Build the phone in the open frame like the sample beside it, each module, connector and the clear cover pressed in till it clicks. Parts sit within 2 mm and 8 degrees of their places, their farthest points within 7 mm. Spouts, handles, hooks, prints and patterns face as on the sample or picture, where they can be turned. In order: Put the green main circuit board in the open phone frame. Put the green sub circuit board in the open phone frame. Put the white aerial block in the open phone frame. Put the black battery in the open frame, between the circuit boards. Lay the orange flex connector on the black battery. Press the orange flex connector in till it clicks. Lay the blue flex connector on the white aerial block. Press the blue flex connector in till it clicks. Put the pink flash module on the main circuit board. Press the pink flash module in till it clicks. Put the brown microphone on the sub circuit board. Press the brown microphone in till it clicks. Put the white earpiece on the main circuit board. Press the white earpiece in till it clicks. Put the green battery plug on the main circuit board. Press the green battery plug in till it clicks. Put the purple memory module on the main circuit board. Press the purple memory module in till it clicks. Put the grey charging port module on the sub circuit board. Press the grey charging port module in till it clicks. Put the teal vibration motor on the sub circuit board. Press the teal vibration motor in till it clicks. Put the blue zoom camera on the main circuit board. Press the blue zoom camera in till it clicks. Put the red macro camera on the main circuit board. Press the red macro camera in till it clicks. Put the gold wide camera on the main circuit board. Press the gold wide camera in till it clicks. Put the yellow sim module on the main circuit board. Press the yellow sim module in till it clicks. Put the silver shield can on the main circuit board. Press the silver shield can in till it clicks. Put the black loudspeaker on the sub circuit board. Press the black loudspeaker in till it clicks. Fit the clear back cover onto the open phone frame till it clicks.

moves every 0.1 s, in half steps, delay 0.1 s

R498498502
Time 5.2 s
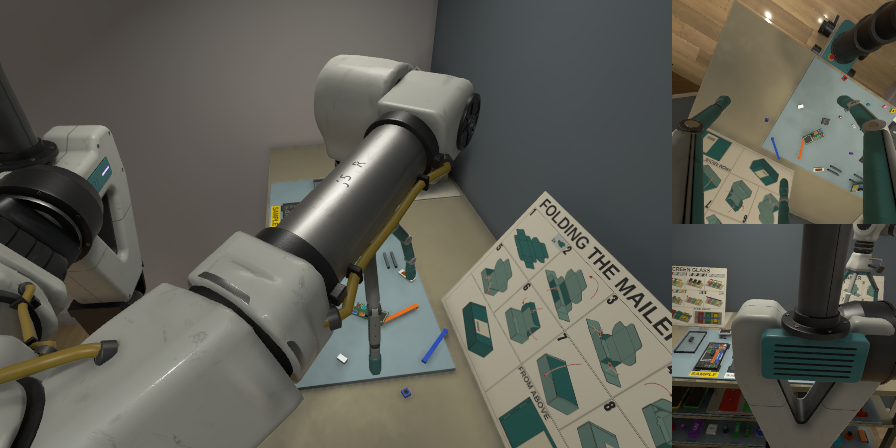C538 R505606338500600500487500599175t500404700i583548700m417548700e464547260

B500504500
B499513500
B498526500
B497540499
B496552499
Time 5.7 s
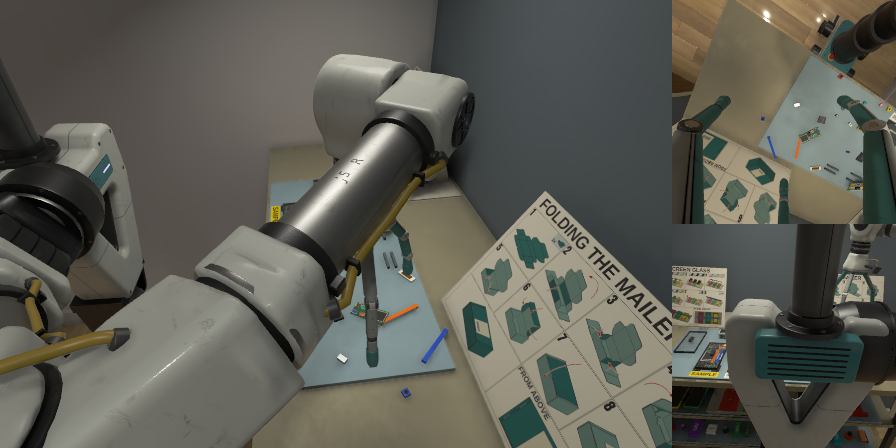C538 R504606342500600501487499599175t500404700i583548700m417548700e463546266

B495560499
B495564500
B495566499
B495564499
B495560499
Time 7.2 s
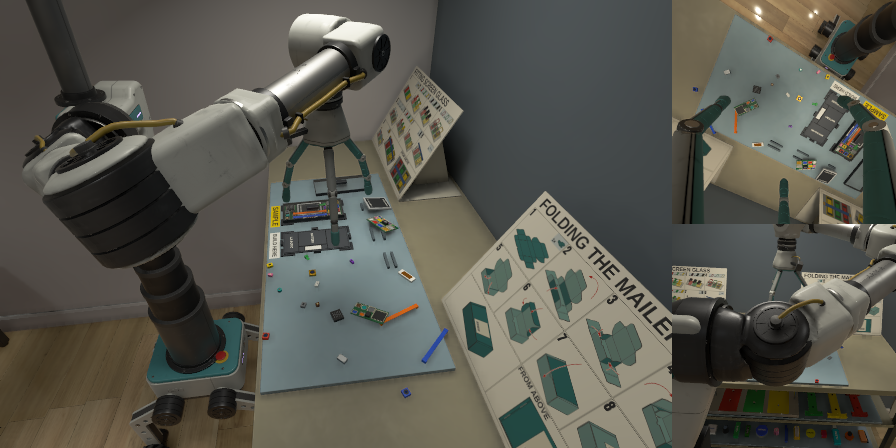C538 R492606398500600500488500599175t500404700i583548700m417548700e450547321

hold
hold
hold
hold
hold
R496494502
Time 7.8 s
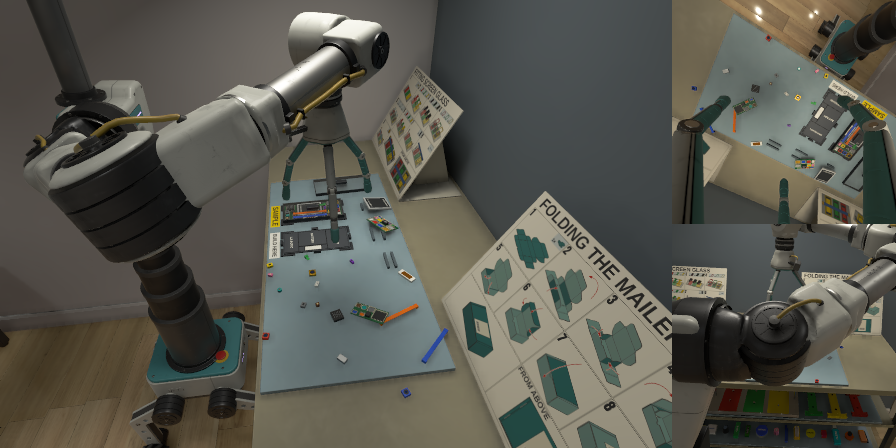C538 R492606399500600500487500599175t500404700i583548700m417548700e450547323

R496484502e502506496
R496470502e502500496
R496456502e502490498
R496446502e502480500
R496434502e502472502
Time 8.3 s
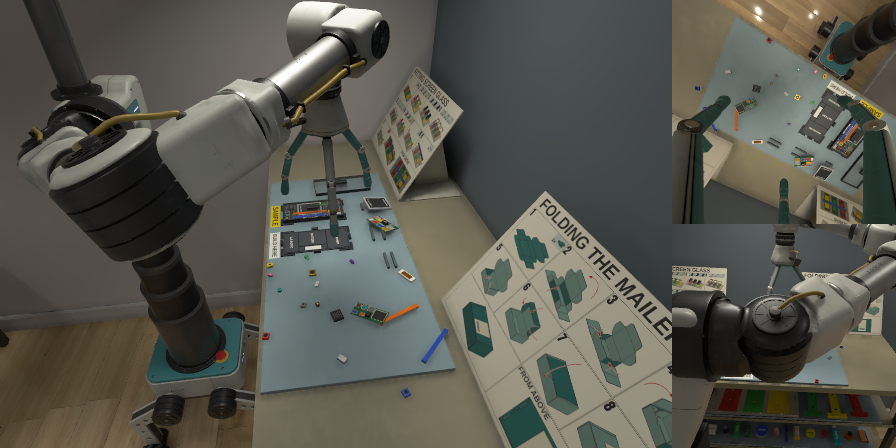C538 R492601399500600500487500599175t500404700i583548700m417548700e451546323

R498432502e500464502
R498434502e498462500
R498442502e498464500
R498446502e498466498
R498448502e498464498
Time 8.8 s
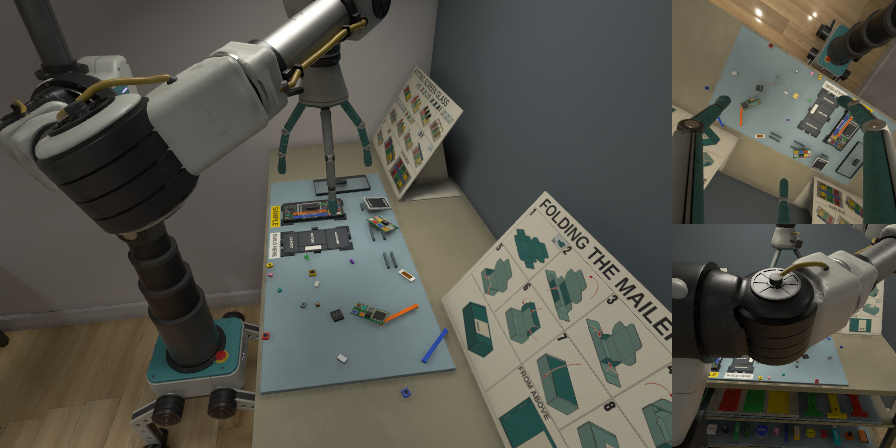C538 R492589399500600500487500599175t500404700i583548700m417548700e451539324

R498446502e498460498
R496442502e498458498
R496442502e498458498
R498444502e498460498
R498448502e498464496
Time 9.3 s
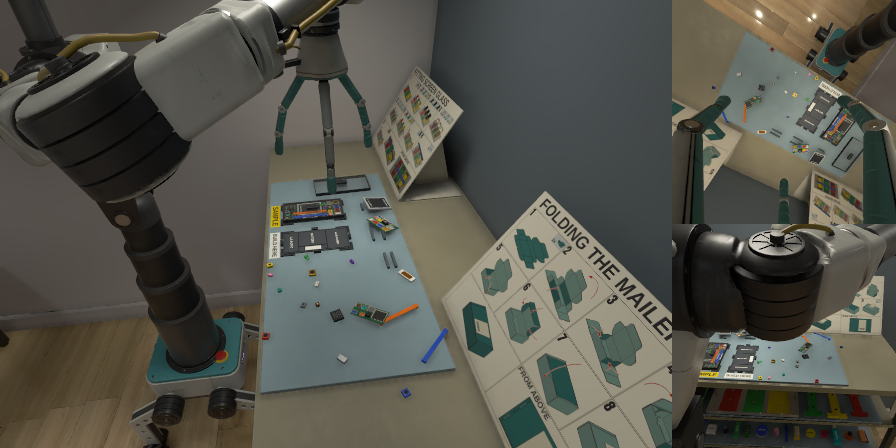C538 R492579399500600500487500599175t500404700i583548700m417548700e451531324

R498448502e500462498
R498446502e500460498
R498442504e500458498
R496442504e500460498
R496446502e500462498
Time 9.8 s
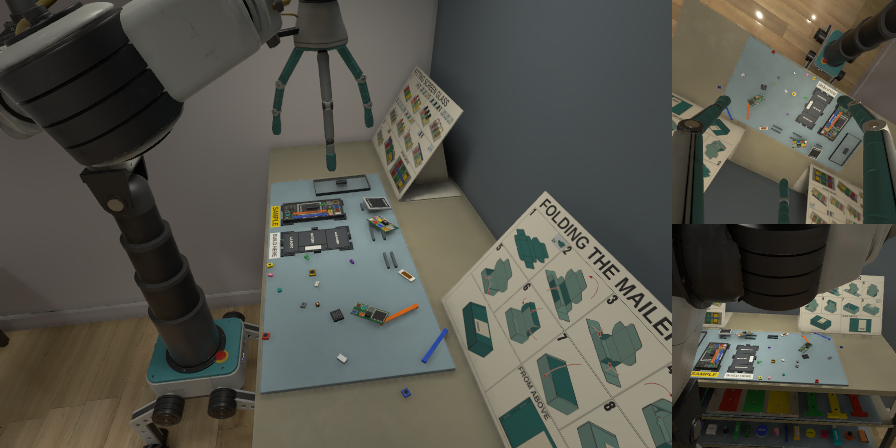C538 R492569399500600500487500599175t500404700i583548700m417548700e452523325

R498446502e500462498
R498450502e500464496
R498446502e502464498
R498446502e502464498
R496450502e502466496
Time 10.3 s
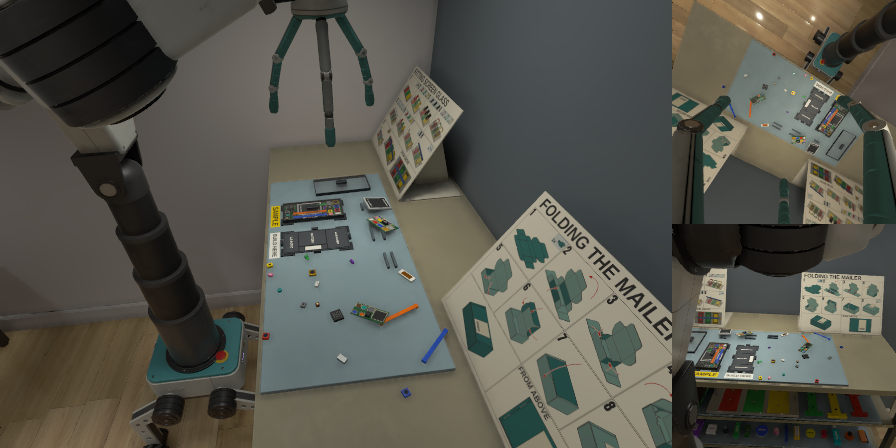C538 R492559399500600500487500599175t500404700i583548700m417548700e453515325

R496460502e502476498
R496474502e502492498
hold
hold
hold
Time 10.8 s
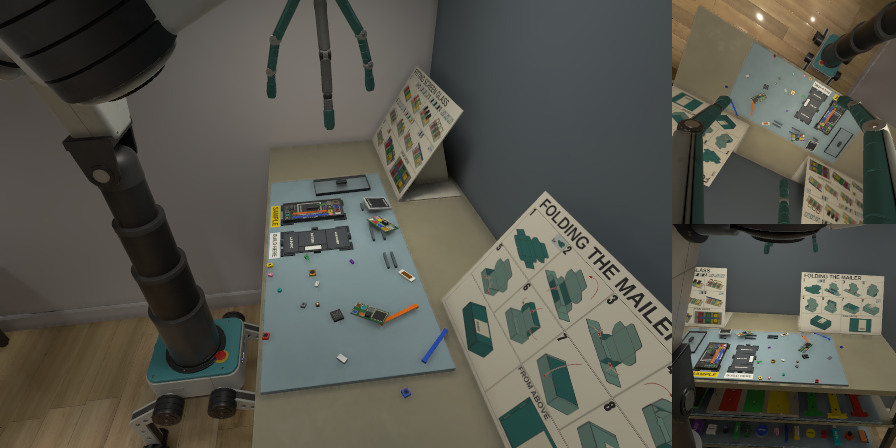C538 R492553399500600500487500599175t500404700i583548700m417548700e454510326

hold
hold
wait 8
R501510510500496500500e496498494
R505524516500490500500e498496498
R514550529500480500500e507502508
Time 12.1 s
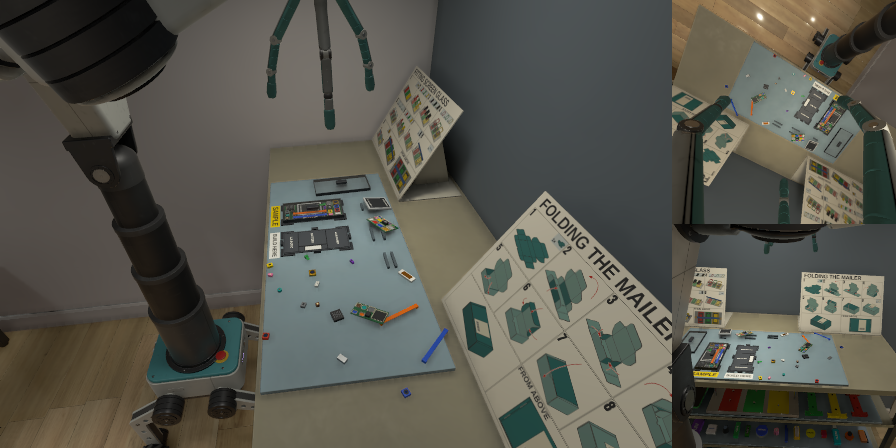C538 R492554400500600500487500599175t500404700i583548700m417548700e454510326

R521574541500470500500
R528598552500462500500
R532614560500456498500
R535622564500452498500
R537626566500450498500
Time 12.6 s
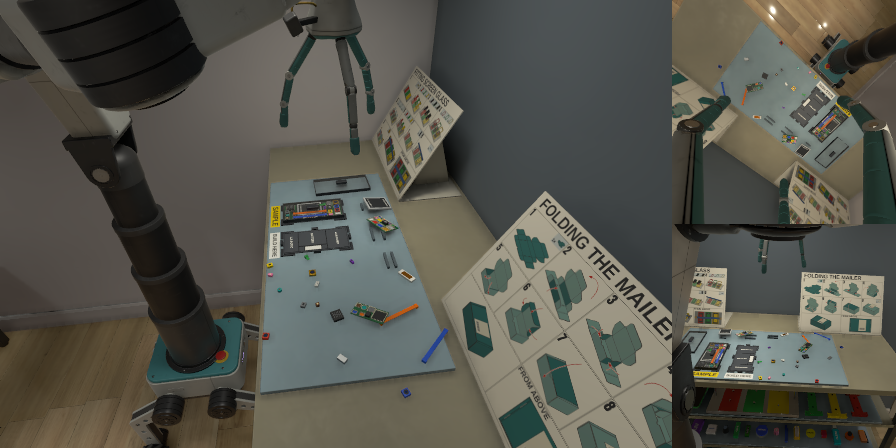C538 R497570408499600500466500594175t500404700i583548700m417548700e457514330

R537628566500450498500
R537628566500450498500
R537628566502450498500
R537628566502448500500
R537630566500448500500
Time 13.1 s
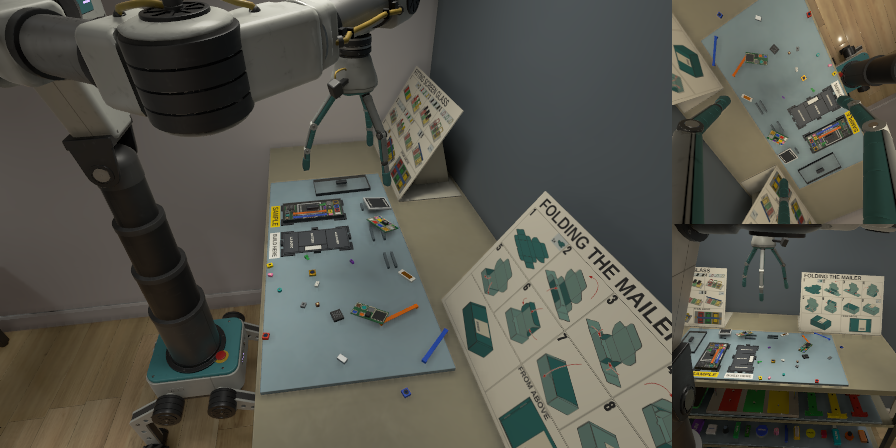C538 R505595420500600500436500577175t500404700i583548700m417548700e464524340

R537628566500450498500
R537628566500450498500
R535626564502450498500
R532616560502454498500
R528602552500460498500
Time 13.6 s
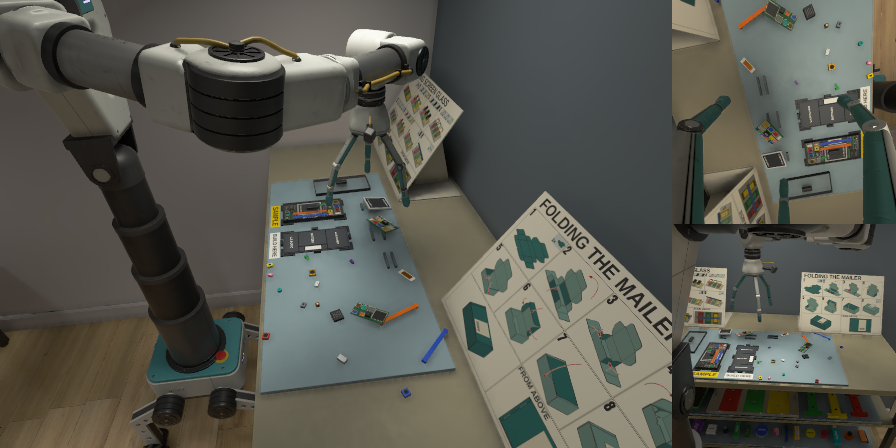C538 R513620432499600500414499551175t500404700i583548700m417548700e470536354

R521576539500470498500
R514550529500480498500
R507528516
hold
hold
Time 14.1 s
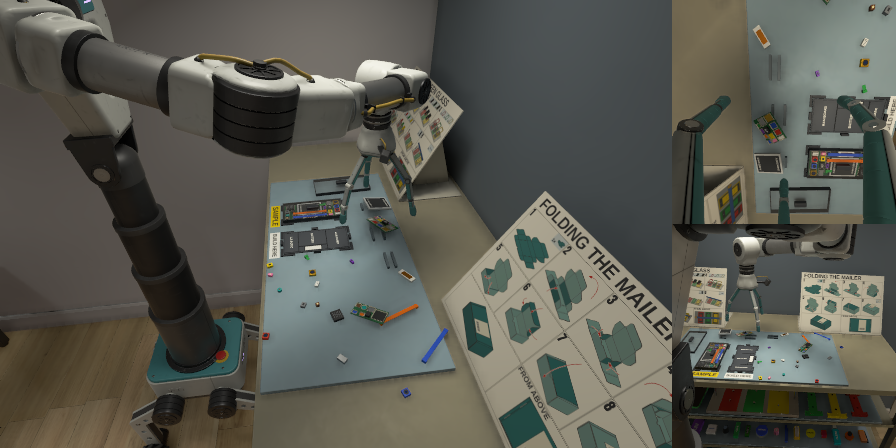C538 R517633439500600499407500536175t500404700i583548700m417548700e471543364

hold
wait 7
R496496504
hold
hold
R496498506500494500500t500504500i496498500m504498500
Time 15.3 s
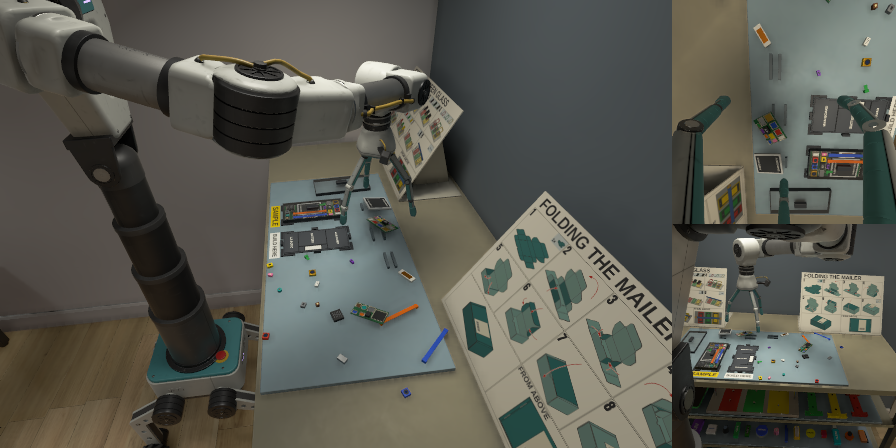C538 R517634439500600500407500536175t500404700i583548700m417548700e471544364

R498502506500490502500t500510500i491495500m509495500
R503510508498482502500t500512500i490494500m510494500
R505518510496474504500t500511500i491494500m509494500
R507524514494466506500t500511500i490495500m510495500
R509528515495462508500t500511500i490495500m510495500
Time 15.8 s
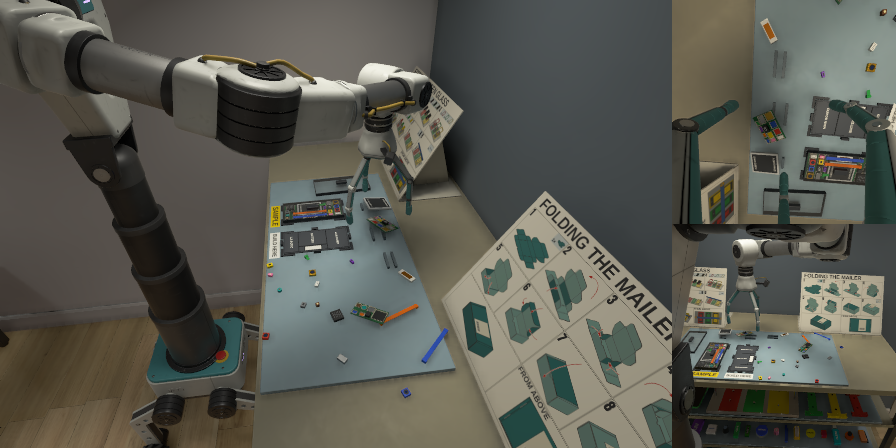C538 R517635440498600499404499527150t500418700i571541700m429541700e472544366

R509528515495458508500t500511500i490495500m510495500
R509530515497458508500t500511500i491494500m509494500
R509530515497456508500t500511500i491494500m509494500
R509530515497458508500t500511500i490494500m510494500
R509530515497456510500t500511500i490494500m510494500
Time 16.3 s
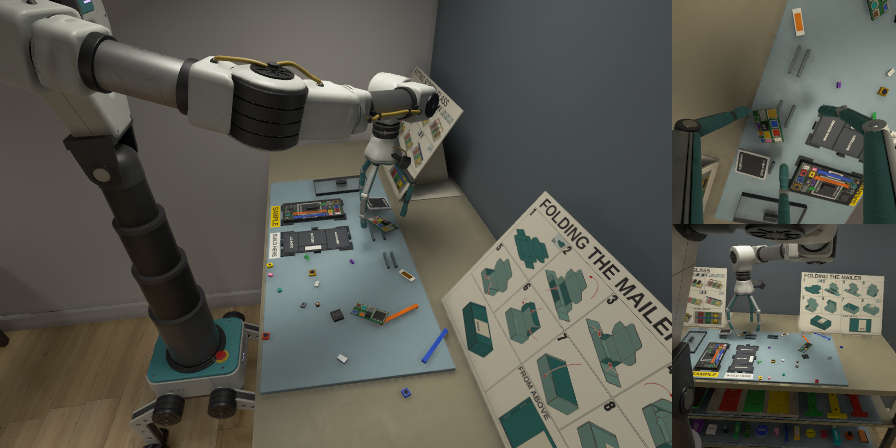C538 R519642442493600494400493499114t500437700i555532700m445532700e473547375

R509528515499456510500t500511500i490494500m510494500
R509520515499456510500t500512500i490494500m510494500
R511510515499458510500t500512500i490494500m510494500
R509502515499458510500t500512489i490494491m510494491
R511500515499458512500t500512478i489494481m511494481
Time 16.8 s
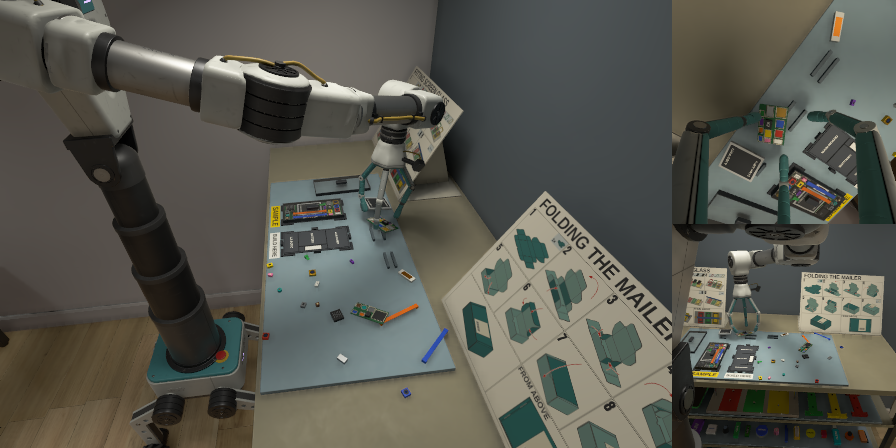C538 R521646445488599490405485471077t500456700i540522700m461523700e473549386

R509506515499458512500t500512470i490494471m510494471
R509516515501458512500t500511479i491495477m509495477
R509534515501462510500t500511490i492495487m508495487
R507546514501466510500t500510498i491495496m509495496
R505548510500474506500t500506499i495497499m505497499
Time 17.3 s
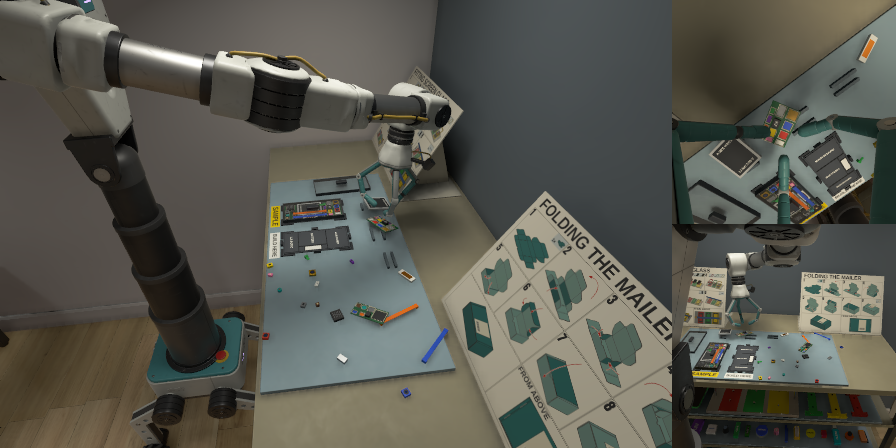C538 R523649447483598487418478447038t500476668i523513668m478513668e472551399

R501542508500482504500t500504500i495498500m505498500
R500526504t500504498i495498498m505498498
Rt500501500i498499500m502499500
R496504500500498500500
hold
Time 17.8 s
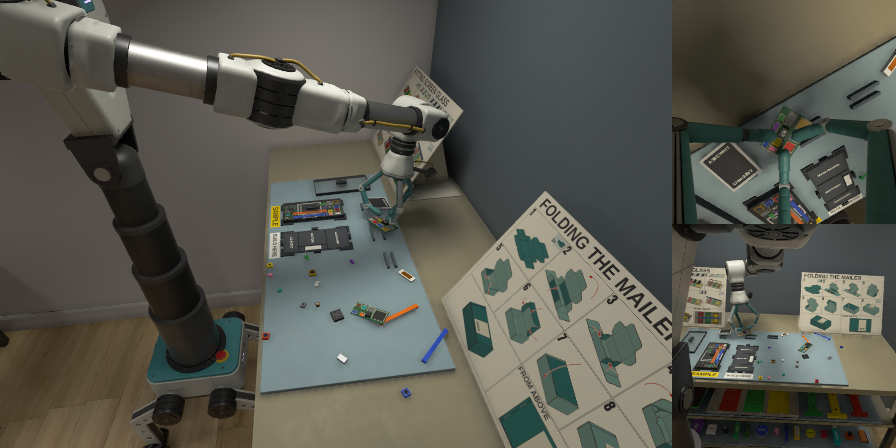C538 R524656448481597485425476439023t500482667i515509667m485509667e468554410

hold
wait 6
R494496498
hold
hold
hold
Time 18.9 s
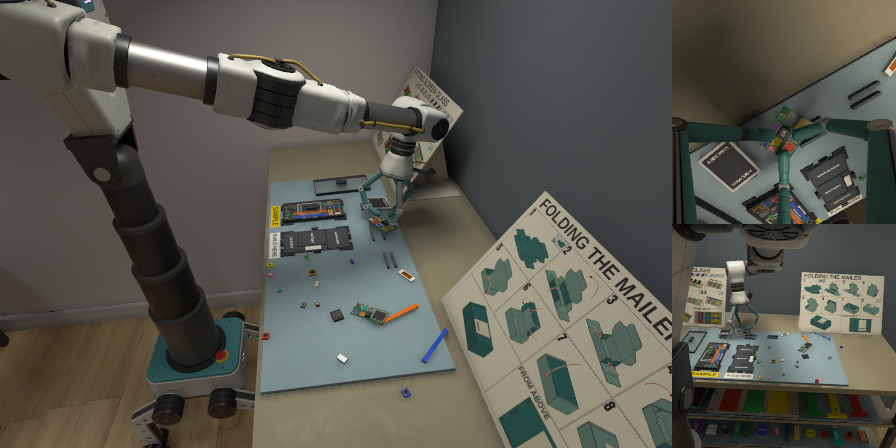C538 R524656448481597485425476438024t500481667i516509667m484509667e468555410

hold
R494504498498500500500
R494512494
R491516493
R494514494
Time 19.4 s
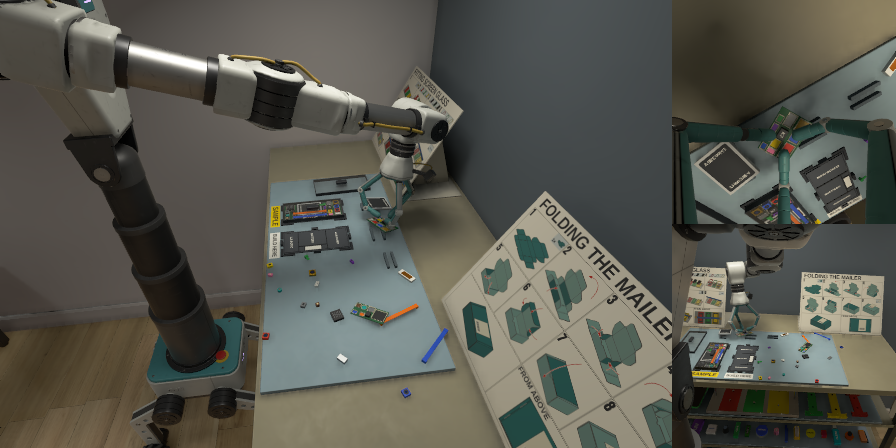C538 R523658447481597485425476439024t500481667i516509667m484509667e468555411

R494508496
Rt500502500i498499500m502499500
R496500500t500505500i496498500m504498500
hold
Rt500505500i496497500m504497500
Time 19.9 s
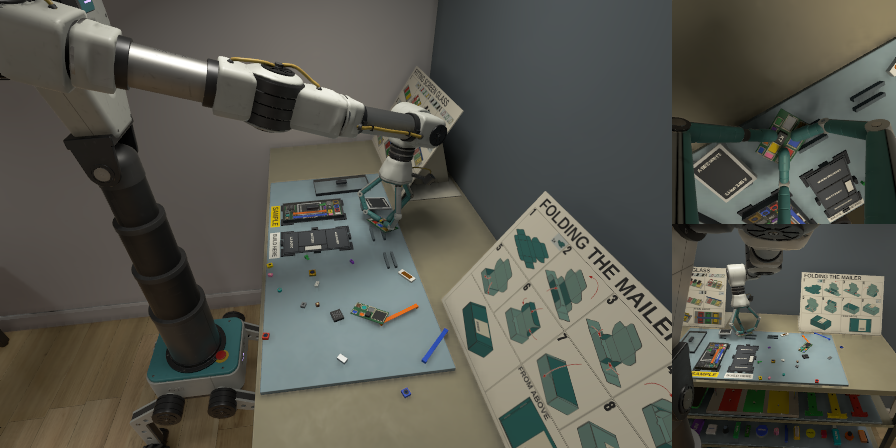C538 R523660447481597484425475439020t500483667i514508667m486508667e467556411

Rt500505500i496497500m504497500
Rt500505500i496497500m504497500
Rt500501499i498499499m502499499
Rt500502498i495497497m505497497
Rt500502498
R496494500
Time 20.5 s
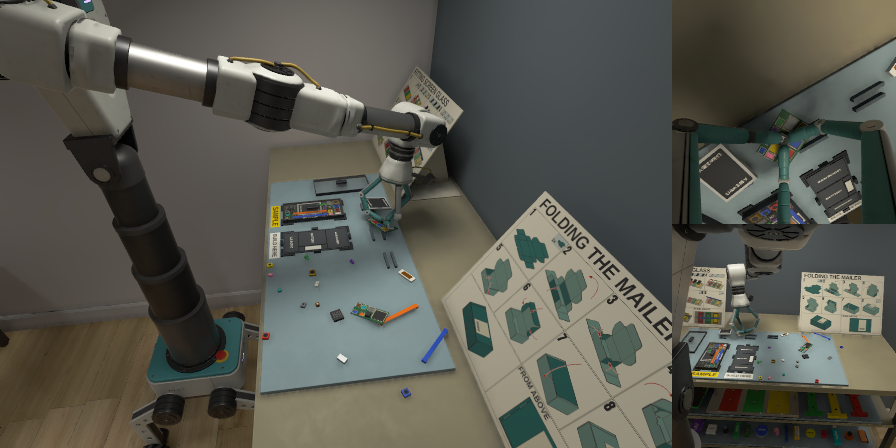C538 R523659447481597484425476439011t500489666i511506668m489506667e467556411

R496490500t500503498i494497497m505497497
R496480500i494497496m506497496
R494474500500498500500t500504498i493497496m507497496
R490476499502490502500t500505497i492496495
R486484497504478504500t500506497i491496495m508496495
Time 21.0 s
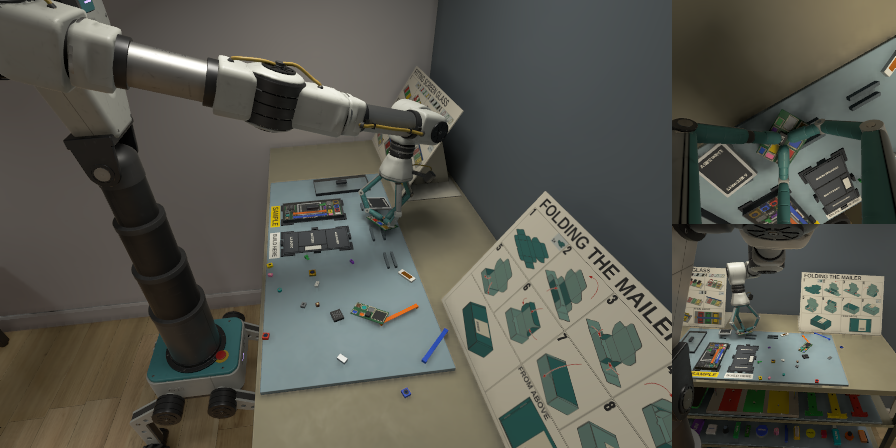C538 R523657447481597484425476438011t500489666i511506667m490506667e468555409

R477490494510458505500
R469494490514440505500t500507496i490495494m510495494
R461496487518422505500
R455496485521408507500t500508495i488494493m511494493
R451496486523400506500
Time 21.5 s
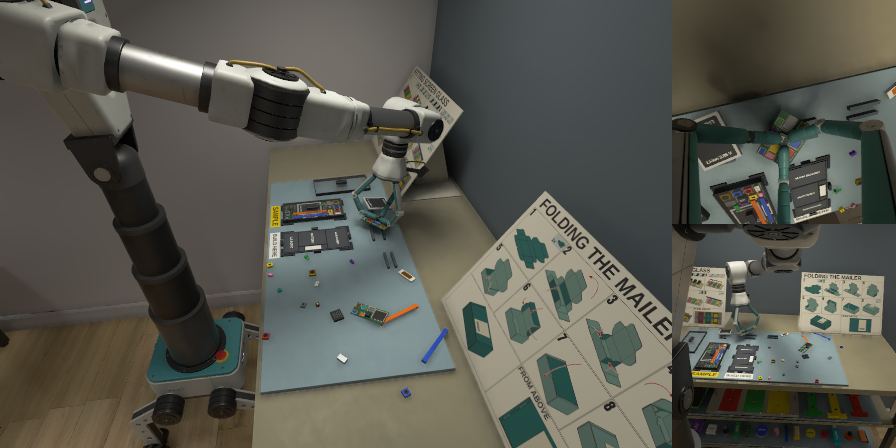C538 R519656445484598486451479415010t500489666i511506667m490506667e471554398

R449496486523396506500t500509494i487493492m512493492
R449496486522396504500
R451496484520394505500
R451498484518394503500
R451498486516394503500
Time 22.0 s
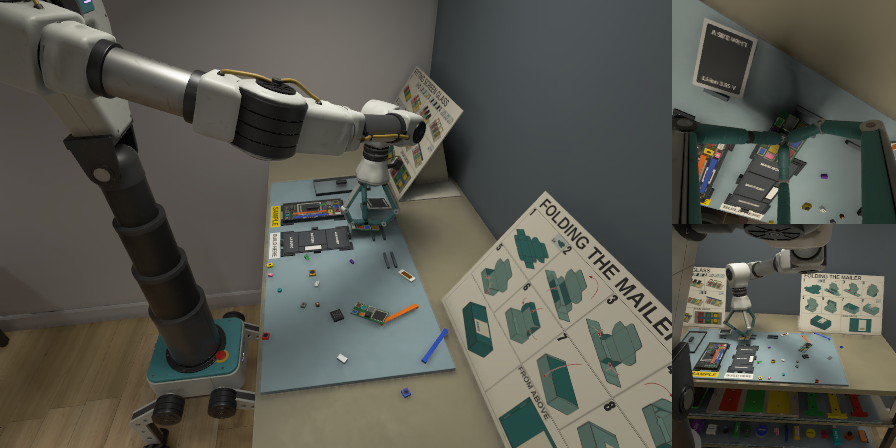C538 R510656442489599491518493402010t500489666i511506667m490506667e471554381

R451498486516394501500
R451496486516394501500
R451496484514394499500
R451496484512394499500
R451498486512392497500
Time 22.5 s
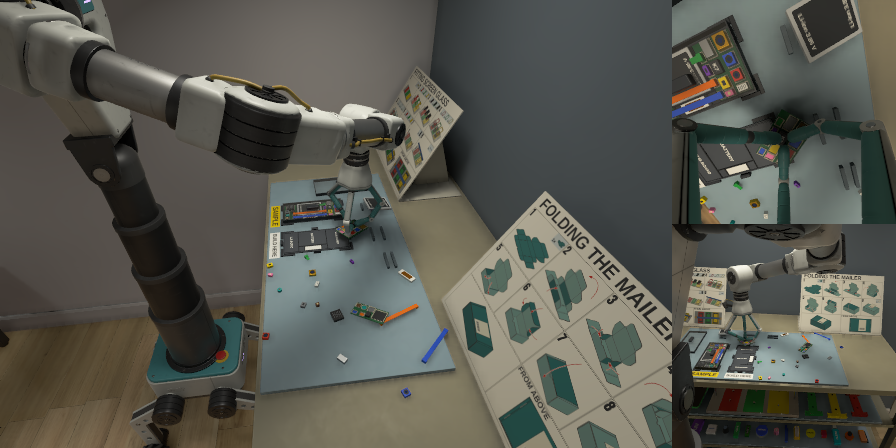C538 R502656439494600495578501437010t500489666i511506667m490506667e470552369

R451498488510394497500
R455498487508402497500
R459498489506416498500
R469500492506436498500
R479504493504454498500
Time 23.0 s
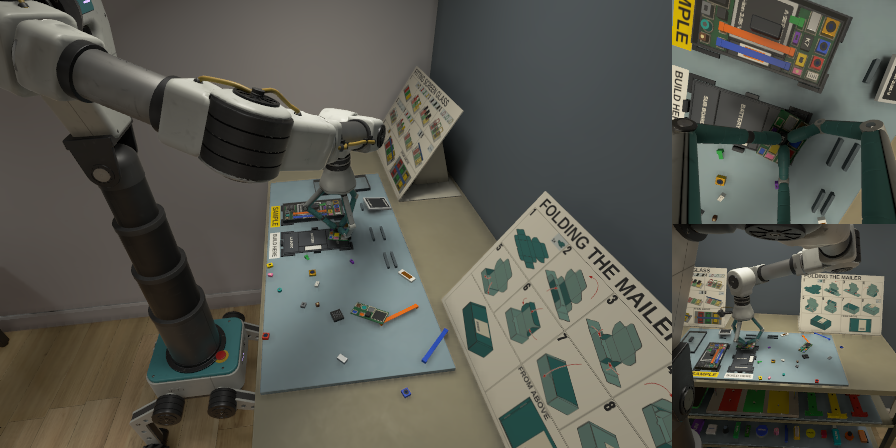C538 R494656437499600499600501497010t500489666i511506667m490506667e468550360

R486504497
hold
hold
hold
hold
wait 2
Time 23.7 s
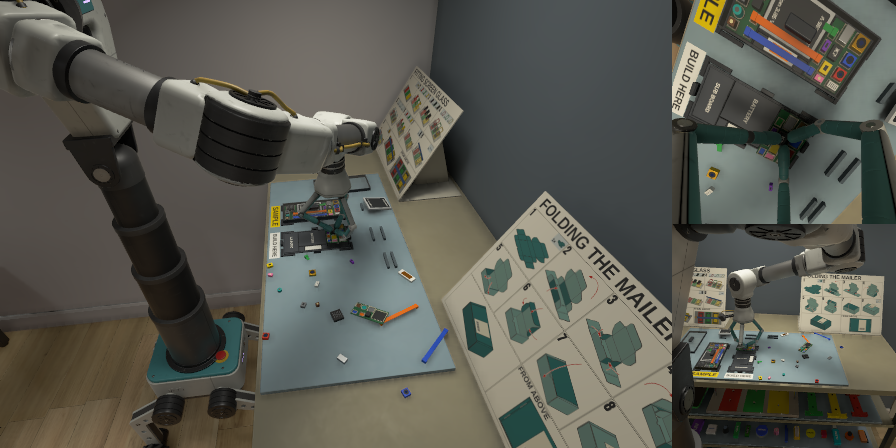C538 R492657436499600500599501512010t500489666i511506667m490506667e468550358

hold
R498498502500498498500
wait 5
R500498502
hold
hold
